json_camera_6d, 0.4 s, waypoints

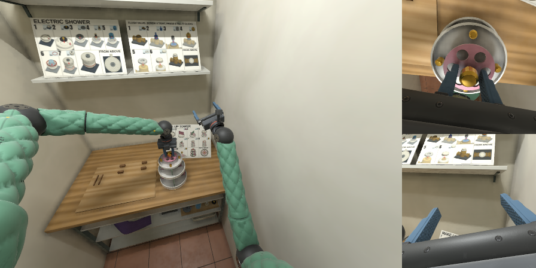R 19 -136 724, -41 -72 57, 90 -41 12, 110. L -208 134 886, 0 80 60, 99 -6 9, 37. Base. Camera 1715, 0 -81 -59
{"right": {"position": [0.019, -0.136, 0.724], "rotation": [-0.149, -0.561, -0.814, 0.902, -0.415, 0.121], "gripper": 0.110}, "left": {"position": [-0.208, 0.134, 0.886], "rotation": [-0.112, -0.594, 0.797, 0.994, -0.064, 0.093], "gripper": 0.037}, "base": [0.000, 0.000, 0.000]}

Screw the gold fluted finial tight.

{"right": {"position": [0.019, -0.136, 0.724], "rotation": [-0.149, -0.561, -0.814, 0.902, -0.415, 0.121], "gripper": 0.110}, "left": {"position": [-0.208, 0.134, 0.885], "rotation": [-0.834, -0.330, 0.442, 0.552, -0.493, 0.673], "gripper": 0.037}, "base": [0.000, 0.000, 0.000]}
